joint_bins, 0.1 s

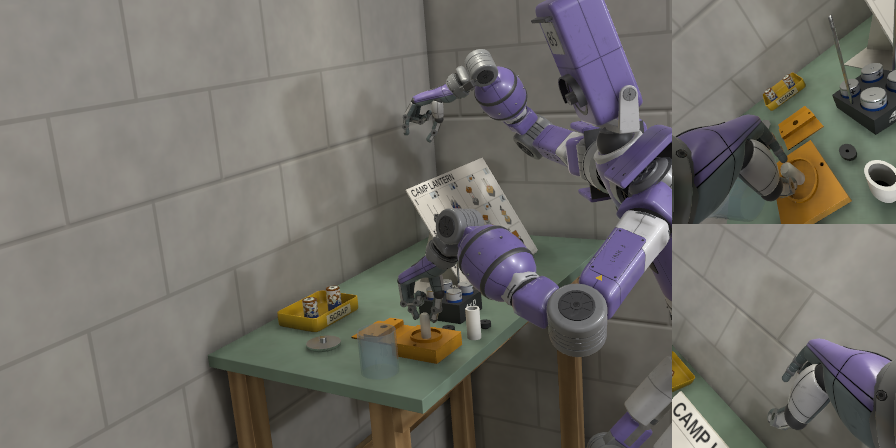R joints 115 79 -37 119 -114 98 -136, 465 -394 381, 32 -11 -94, 89 -30 34, 28, tips 16 17 124, 15 77 126, 6 44 74, -10 40 66. L joints 77 37 -43 116 51 -83 21, 513 84 77, 0 0 -100, -82 58 0, 13, tips 15 -27 124, 15 -67 125, 6 -44 73, -10 -40 66. Torso joints 388. Base. Camera 588 1597 643, 5 -97 -23, -99 -3 -11

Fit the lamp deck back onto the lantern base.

128 128 128 128 128 128 128 74 128 128 128 128 128 128 128 128 128 128 128 128 128 128 128 128 128 128 128 43 128 128 128 128 128 128 128 128 128 128 128 128 128 128 128 128
